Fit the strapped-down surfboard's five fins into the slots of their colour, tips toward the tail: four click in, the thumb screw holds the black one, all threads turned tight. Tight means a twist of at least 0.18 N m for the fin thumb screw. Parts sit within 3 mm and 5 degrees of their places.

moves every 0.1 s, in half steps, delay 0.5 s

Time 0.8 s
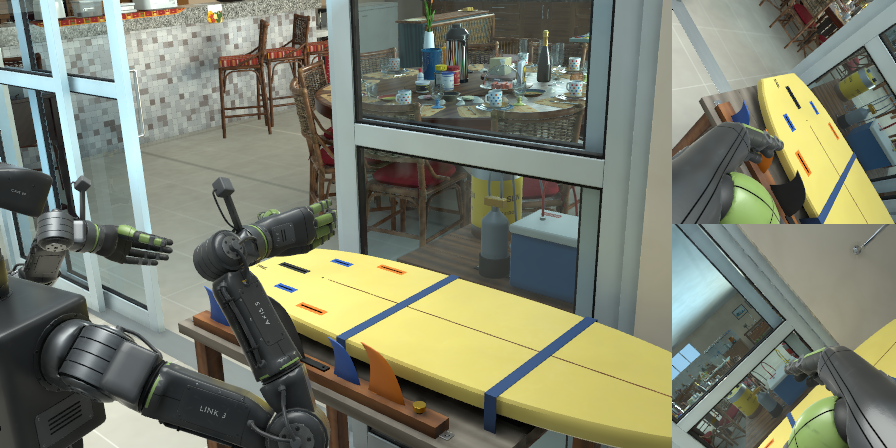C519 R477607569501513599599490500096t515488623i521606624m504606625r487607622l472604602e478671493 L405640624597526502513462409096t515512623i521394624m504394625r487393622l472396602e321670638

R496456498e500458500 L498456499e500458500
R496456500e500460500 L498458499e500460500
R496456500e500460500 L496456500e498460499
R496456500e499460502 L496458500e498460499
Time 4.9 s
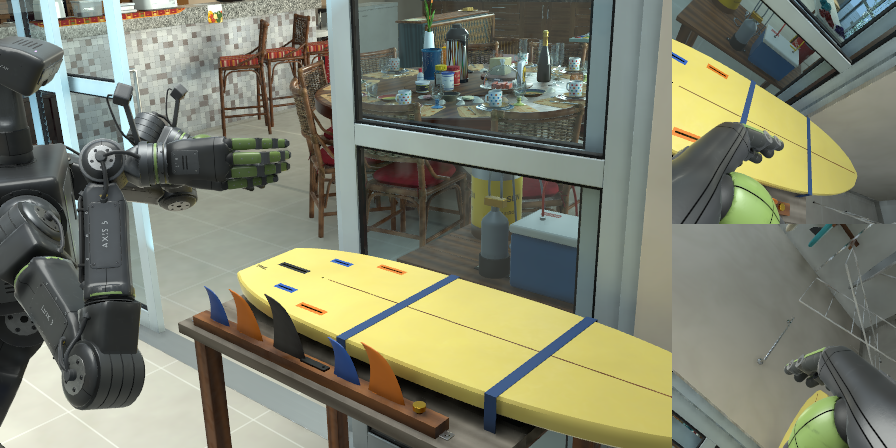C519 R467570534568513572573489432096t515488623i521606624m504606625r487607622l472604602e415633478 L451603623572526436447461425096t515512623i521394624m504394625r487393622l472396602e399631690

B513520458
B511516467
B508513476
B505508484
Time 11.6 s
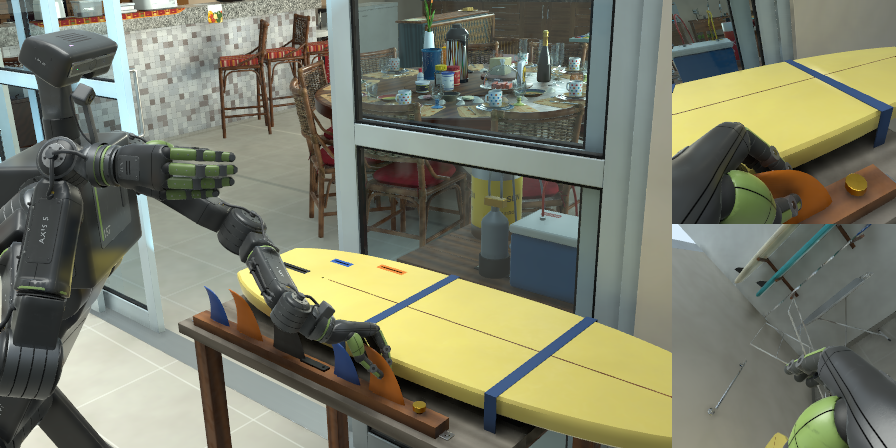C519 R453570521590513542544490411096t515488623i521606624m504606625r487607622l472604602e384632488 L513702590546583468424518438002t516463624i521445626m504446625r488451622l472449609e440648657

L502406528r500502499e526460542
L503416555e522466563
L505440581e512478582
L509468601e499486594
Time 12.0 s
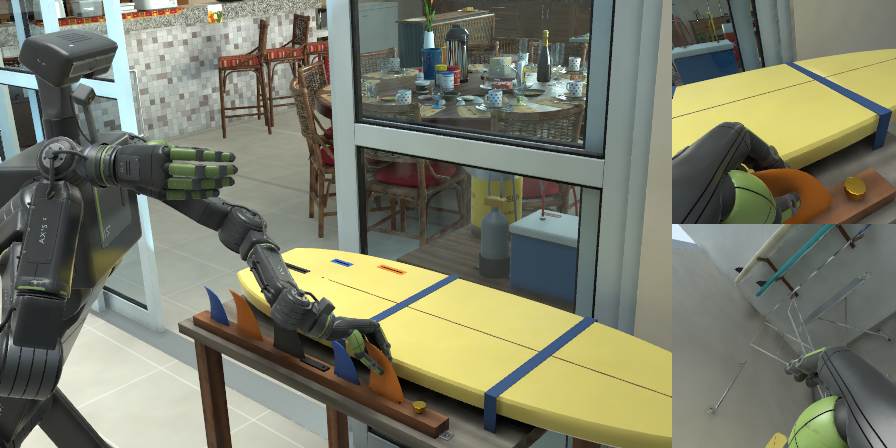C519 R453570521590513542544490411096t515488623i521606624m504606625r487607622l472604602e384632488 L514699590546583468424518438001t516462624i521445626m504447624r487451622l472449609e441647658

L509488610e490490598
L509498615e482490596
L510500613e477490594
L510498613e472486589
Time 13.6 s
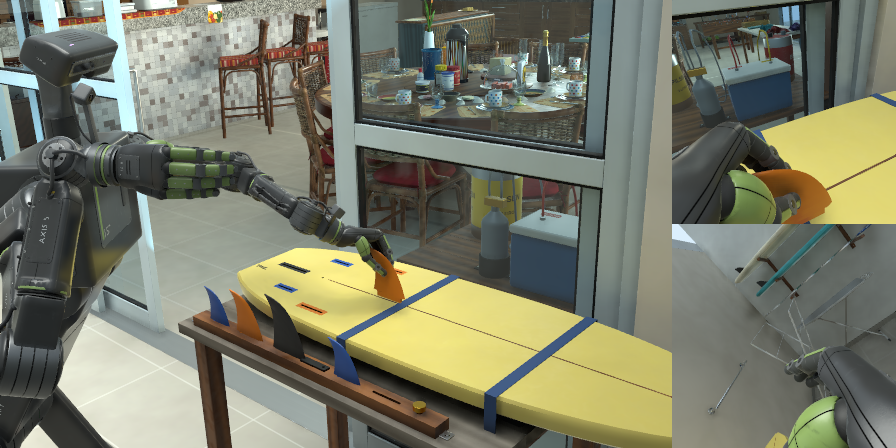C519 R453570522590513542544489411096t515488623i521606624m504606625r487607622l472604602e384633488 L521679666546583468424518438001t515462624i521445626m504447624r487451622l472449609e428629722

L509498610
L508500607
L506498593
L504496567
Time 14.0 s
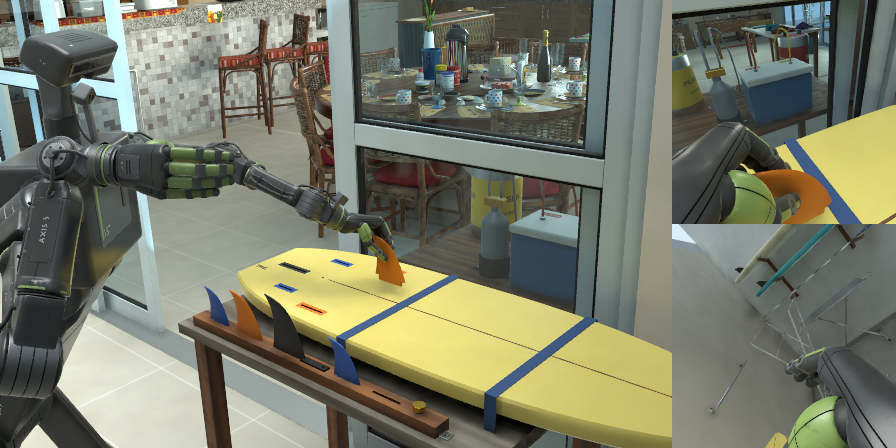C519 R453570522590513542544489411096t515488623i521606624m504606625r487607622l472604602e384633488 L523679690546583468424518438001t515462624i521445626m504447624r487451622l472449609e419625731

L501496541
L501496516
hold
hold
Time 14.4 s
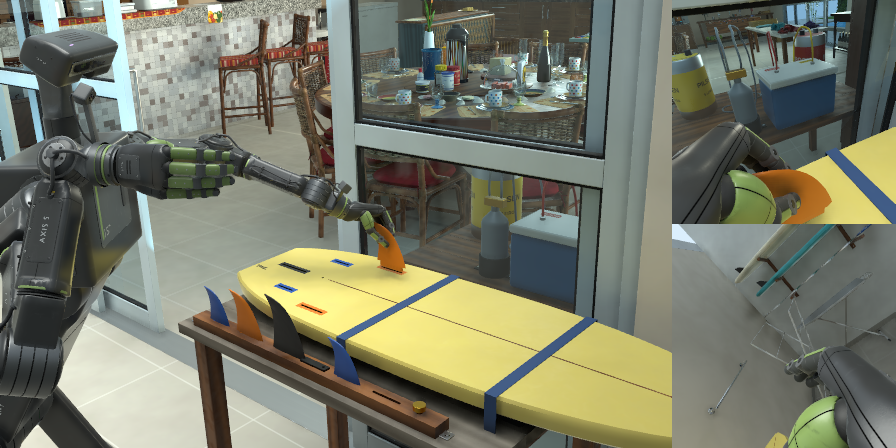C519 R453570522590513542544489411096t515488623i521606624m504606625r487607622l472604602e384633488 L526680714546583468423518438001t515462624i521445626m504447624r487451622l472449609e415621735

hold
hold
hold
L496500495
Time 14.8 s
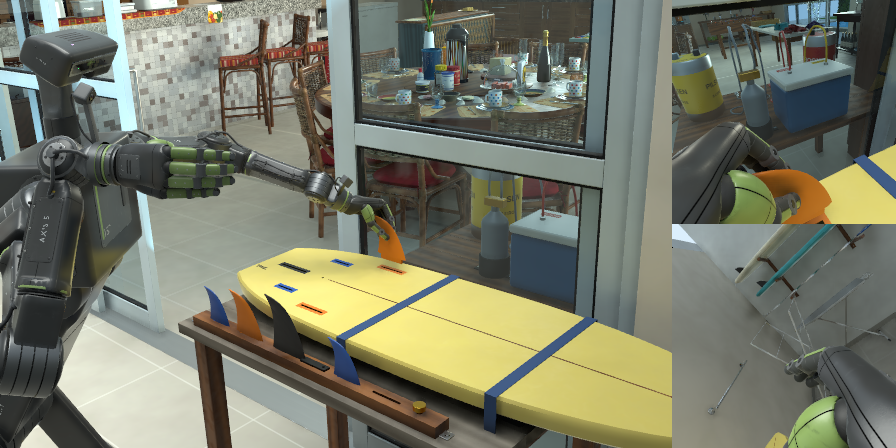C519 R453570522590513542544489411096t515488623i521606624m504606625r487607622l472604602e384633488 L527680724546583468424518438001t515462624i521445626m504447624r487451622l472449609e414619736

hold
hold
L498496499
hold
hold
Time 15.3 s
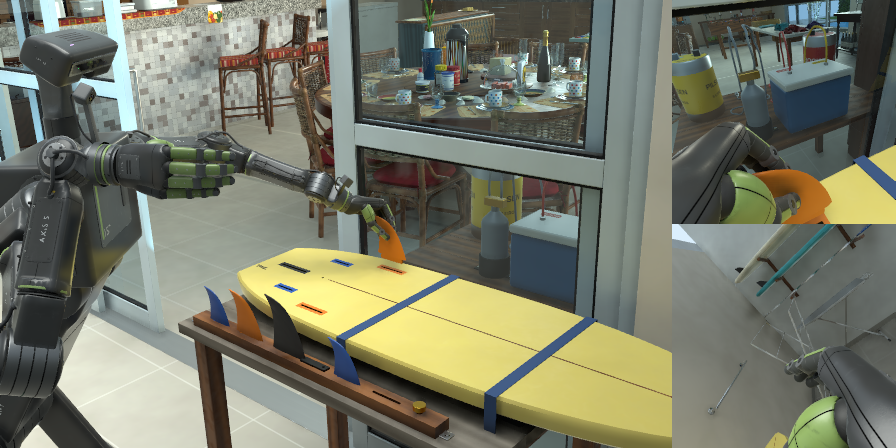C519 R453570522590513542544489411096t515488623i521606624m504606625r487607622l472604602e384633488 L527680724546583468424518438001t515462624i521445626m504447624r487451622l472449609e414619735

L498504499499498502500
L497514501498496504500
L497520501
L497518501499498502500
L497518501
L498518499
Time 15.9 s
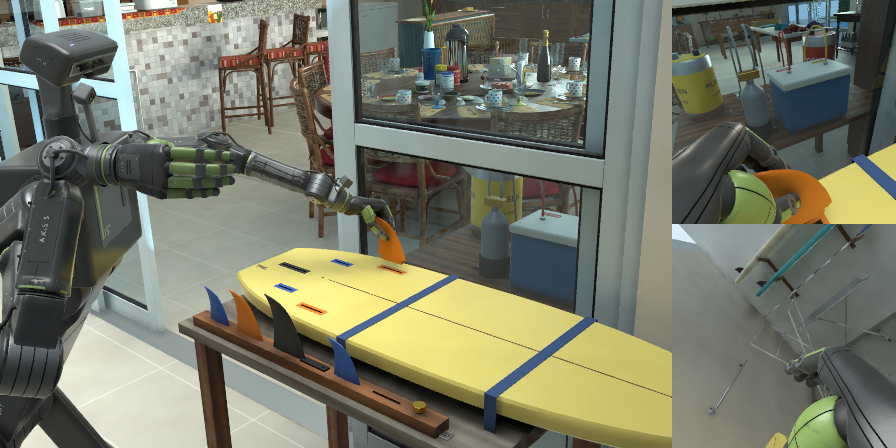C519 R453570522590513542544489411096t515488623i521606624m504606625r487607622l472604602e384633488 L527680723546583468424518438001t515462624i521445626m504447624r487451622l472449609e414620735

L498512499r501502499
hold
hold
hold
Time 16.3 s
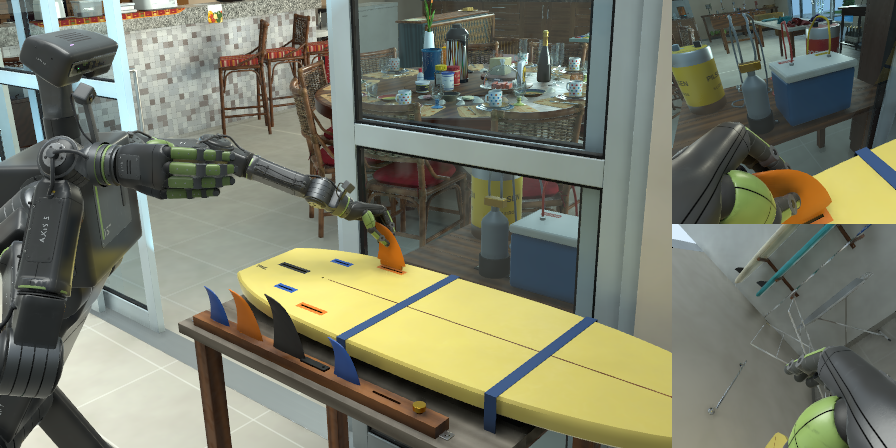C519 R453570522590513542544489411096t515488623i521606624m504606625r487607622l472604602e384633488 L527684724545583468425516436001t515462624i521445626m504447624r487451622l472449609e415621734

hold
hold
L497494501
hold
hold
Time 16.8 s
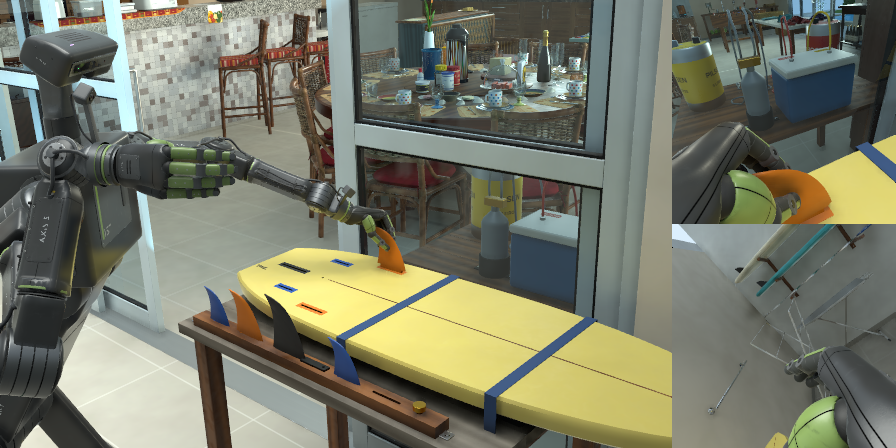C519 R453570522590513542544489411096t515488623i521606624m504606625r487607622l472604602e384633488 L527687724545583468425516436001t515462624i521445626m504447624r488451622l472449609e416623734

hold
L498498499t501483494i499513495m500504499r501504498
L500504500t503469484i499521490m501508496r501505497
L498508499t506458474i498527485m501511494r501507496
L498510499t506458474
L497508501i499527485m500511494l500501500e506500496
L498508499
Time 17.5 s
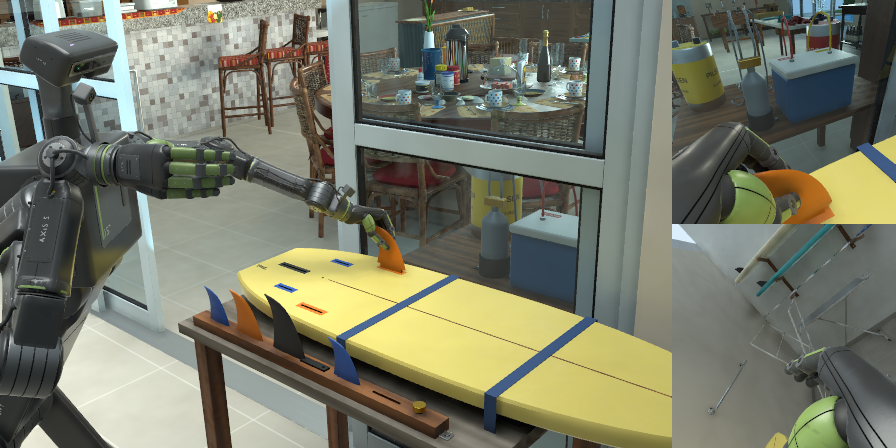C519 R453570522590513542544489411096t515488623i521606624m504606625r487607622l472604602e384633488 L526687724545583468425516436001t515462624i521445626m504447624r488451622l472449609e415623734

L498510499
L498514499i498527485
L497520501
L497524501
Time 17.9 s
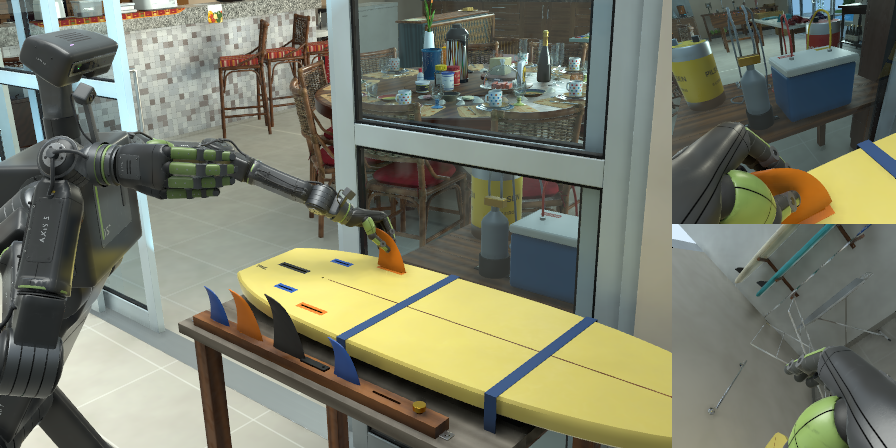C519 R453570522590513542544489411096t515488623i521606624m504606625r487607622l472604602e384633488 L527689724545583468425516436000t516461623i521446625m505448624r487452621l472449609e416624733

L500528500
L500532500
L498536499t506458473i498526486r501505498
L500538500
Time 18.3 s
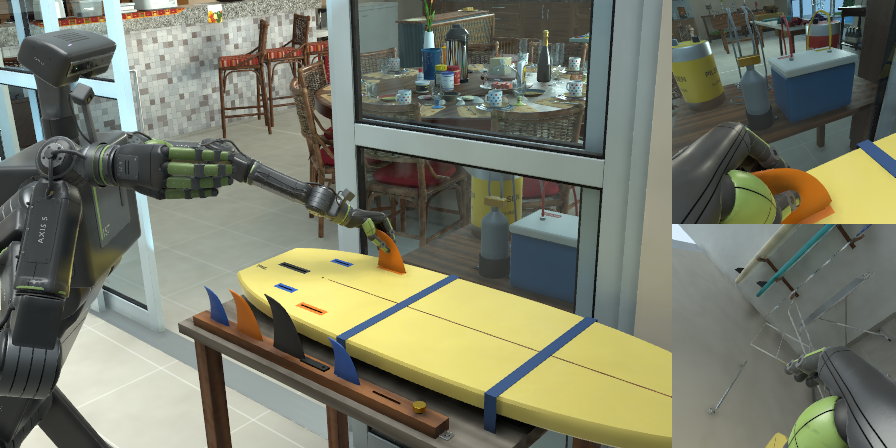C519 R453570521590513542544489411096t515488623i521606624m504606625r487607622l472604602e384633488 L526689724546583468425517436000t516460623i521446625m502449624r487452621l472450609e416624733

L500544500
L505504503499500502500
L505502503
Lr502504498
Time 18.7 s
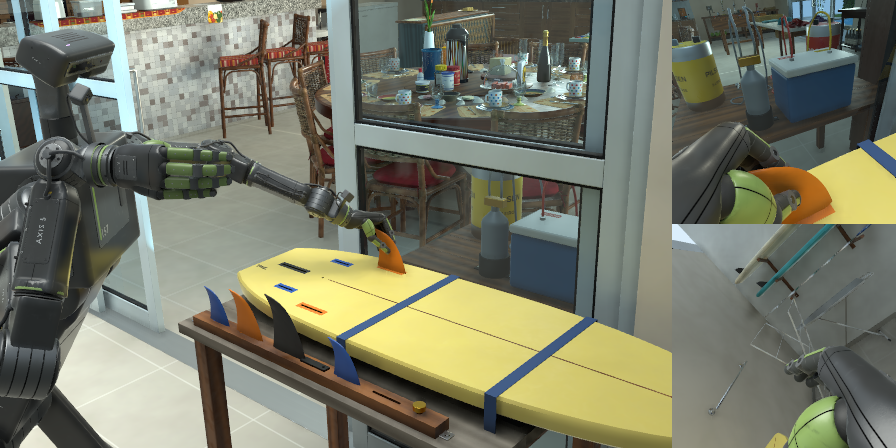C519 R452570521590513542544489411096t515488623i521606624m504606625r487607622l472604602e384633488 L526690724546583468425517436000t517460623i521446625m502449624r487452621l472450609e417625732

hold
hold
Lr501506497
L505500503
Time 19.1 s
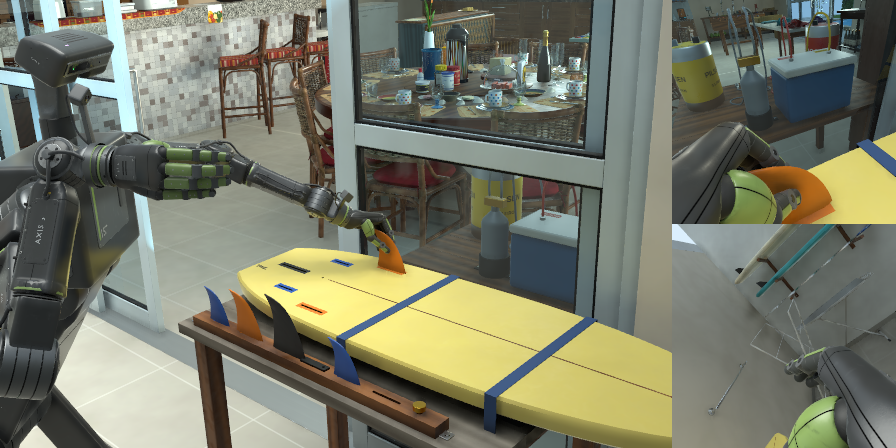C519 R452570521590513542544489411096t515488623i521606624m504606625r487607622l472604602e384633488 L526690724546583467424517437000t517460623i521446625m502449624r487452621l472450609e416625732

L505494503
L504490502
hold
hold
hold
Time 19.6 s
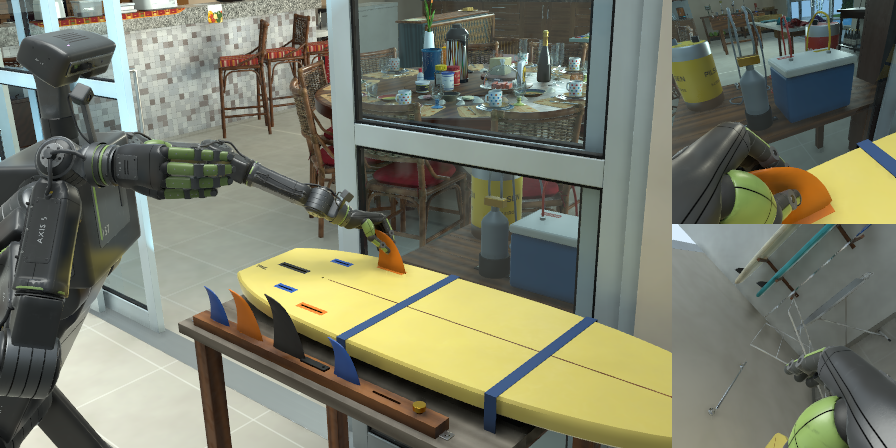C519 R452570521590513542544489411096t515488623i521606624m504606625r487607622l472604602e384633488 L526690724546582467424517437000t517460623i521446625m502449624r488452621l472450609e416625733

L504490502t503467482i499520490m502508495r501504498
L505488503t501488496i500507498m501503499r500501499
L504486502t500501500i500499500m500499500r500499500l500499500
L504482500t501502500i501496500m499497500r500497500l500496500
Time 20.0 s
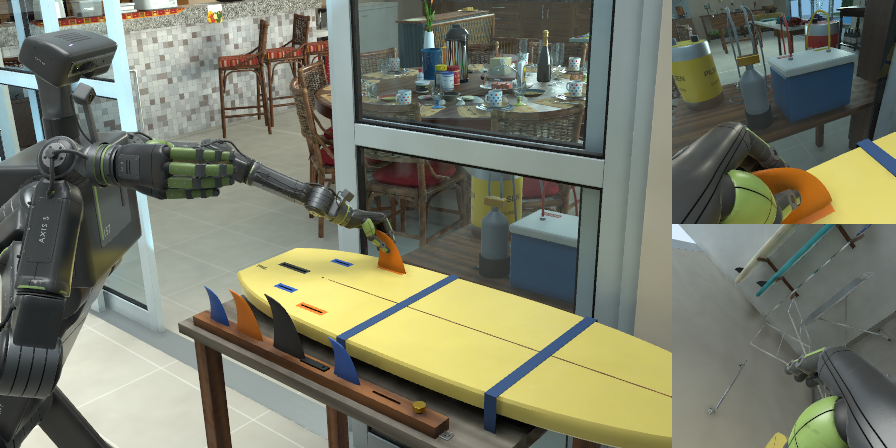C519 R453570522590513542544489411096t515488623i521606624m504606625r487607622l472604602e384633488 L526690724545583467424516437000t517460623i521446625m502449624r487452621l472450609e416624733

L506472496t501503499i500494500m499494500r500495500l500494500
L506460492t500510500i500487500m500486501r500482500l500483500
L509438487t499511500i500490500r500482501l500486500
L513422480t498508500m501491501r500487500
L508424466t499502500m502496500l501495500
L499442450t499498500e504482502
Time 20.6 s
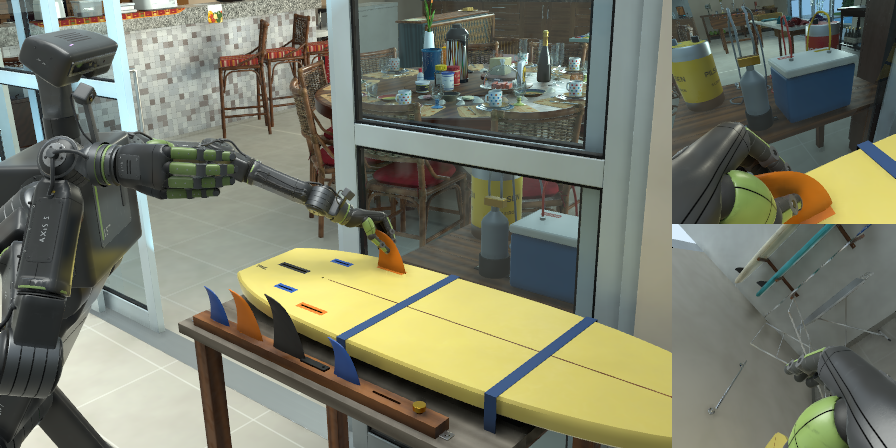C519 R453570522590513542544489411096t515488623i521606624m504606625r487607622l472604602e384633488 L527689724546583467425516436003t516465624i521445625m502448624r487451621l472449609e416624733

L486470427m501499500e502490501
L476496411503500499500
L468512400
L467512398
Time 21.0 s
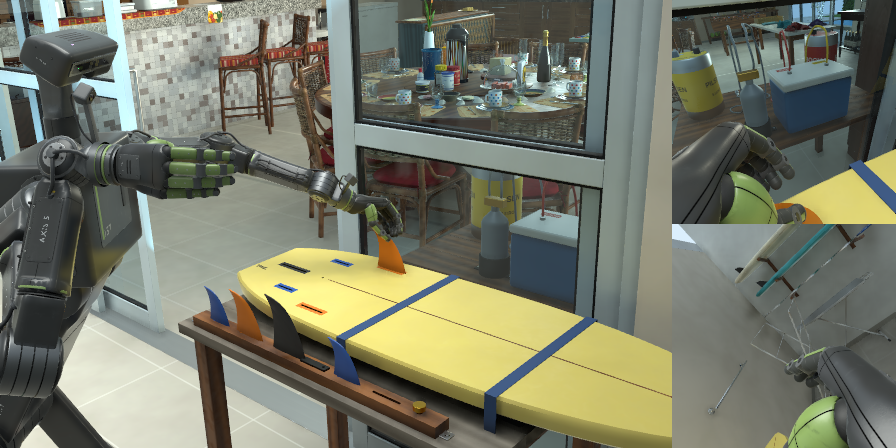C519 R453570522590513542544489411096t515488623i521606624m504606625r487607622l472604602e384633488 L530677722546583467425517436026t516475624i521433625m502435625r487433622l472433609e416619734

L466514395
L468514396500502500500e525518477
L468516396
L467514398502502501500
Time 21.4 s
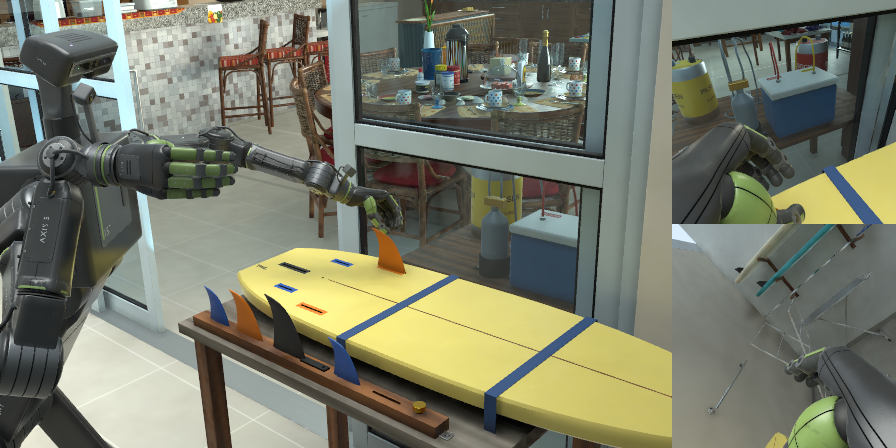C519 R453570522590513542544489411096t515488623i521606624m504606625r487607622l472604602e384633488 L527670707546583468425517436026t515473624i521433625m504433625r487433621l473431609e417617735

L465516397
L467514398e538526457
L466514399e539528450
L466514399502500501500e540530444
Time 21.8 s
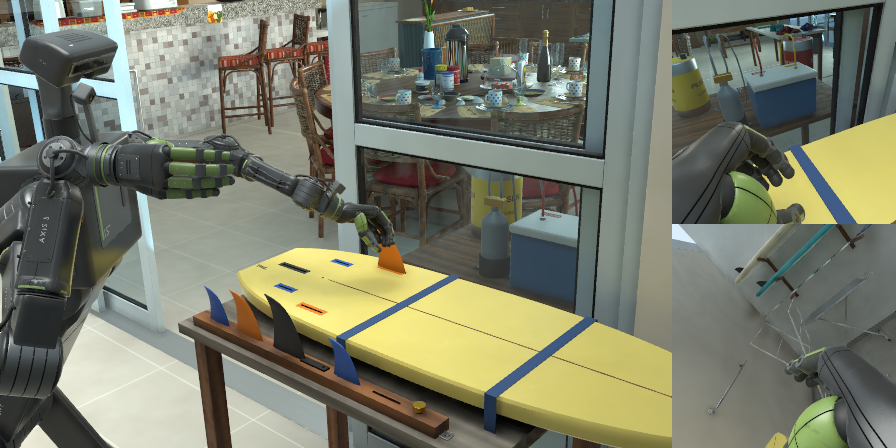C519 R453570522590513542544489411096t515488623i521606624m504606625r487607622l472604602e384632488 L521673685546583468425518437025t515473624i521433625m504433625r487433621l473431609e420622731

L467516398e539532437
L467514398e537532432
L466514399e533532427
L466516399e530532419
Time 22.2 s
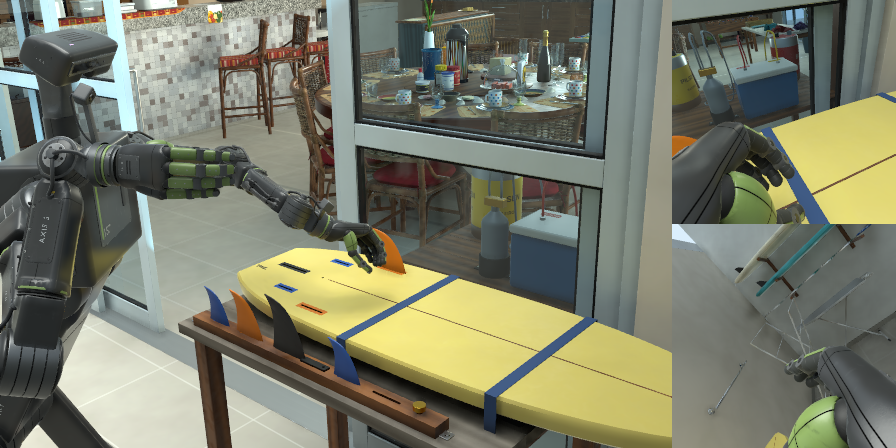C519 R453570522590513542544489411096t515488623i521606624m504606625r487607622l472604602e384633488 L514677663546583469424518437025t515473624i521433625m504433625r487433621l473431609e427627723

L466514399502502501500e527528417
L467516402e521528414
L469526412e513530417
L473540425e504532426
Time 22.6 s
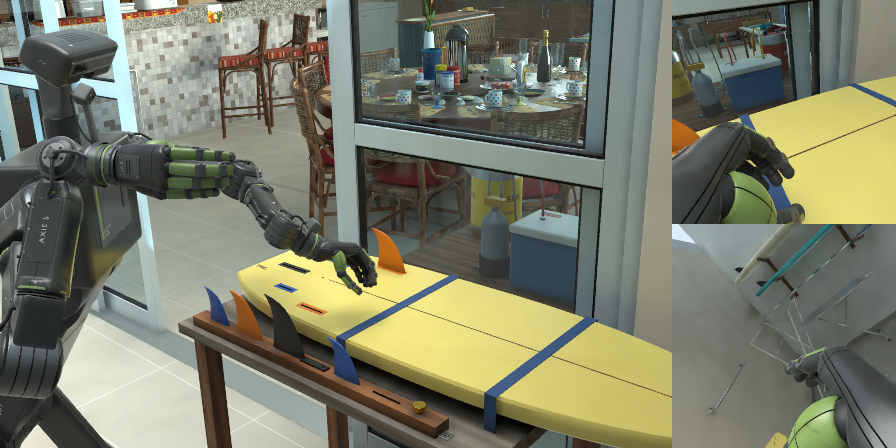C519 R453570521590513542544490411096t515488623i521606624m504606625r487607622l472604602e384632488 L507680641545584469424518437025t515473624i521433625m504433625r487433621l473431609e435634710

L479556453500500500500e495532448
L486566479e486530470
L490562497e485526486
L494546504
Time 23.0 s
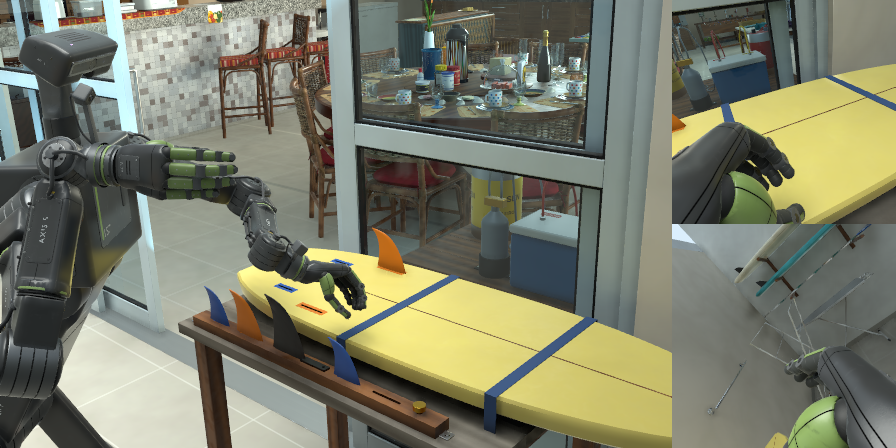C519 R453570521590513542544490411096t515488623i521606624m504606625r487607622l472604602e384633488 L500683619545584470424518438025t515473624i521433625m504433625r487433621l473431609e441640693

L497524505
L498506504
hold
hold
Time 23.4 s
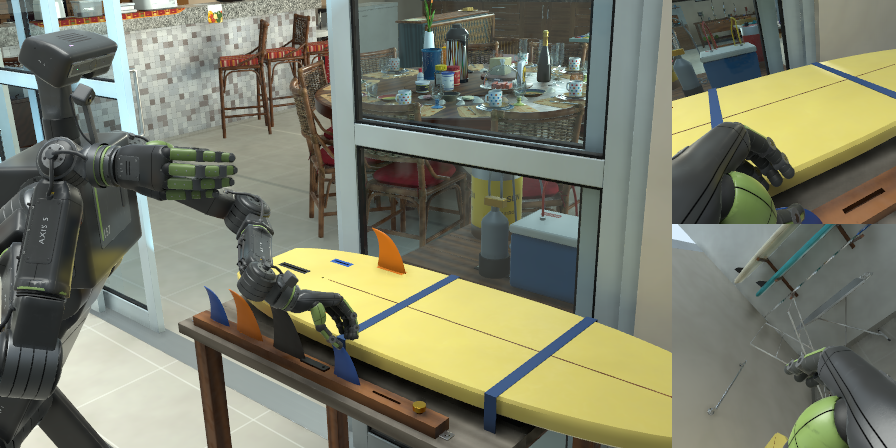C519 R453570521590513542544490411096t515488623i521606624m504606625r487607622l472604602e384632488 L495695608545584470424519438025t515473624i521433625m504433625r487433621l473431609e440647681

hold
hold
hold
L500498504
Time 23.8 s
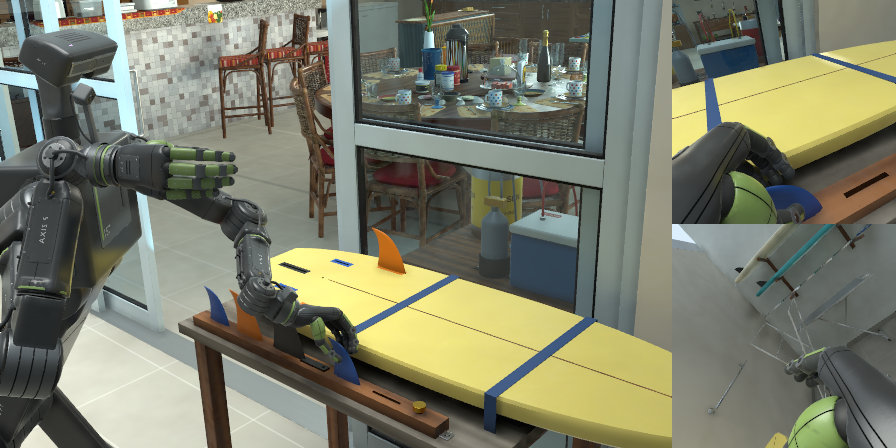C519 R453570521590513542544489411096t515488623i521606624m504606625r487607622l472604602e384632488 L495702608545584470424518438025t515473624i521433625m504433625r487433621l473431609e438650680

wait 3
L496506503t500496500i500505500m500504500r500504500l500505500
L495516504499502502500
L496518503t500496500i500505500m500504500r500504500l500505500
L498514504t500497500i500505500m500504500r500504500l500505500
Lt500497500i500505500m500504500r500504500l500505500
L497500501t500497500i500505500m500505500r500504500l500505500
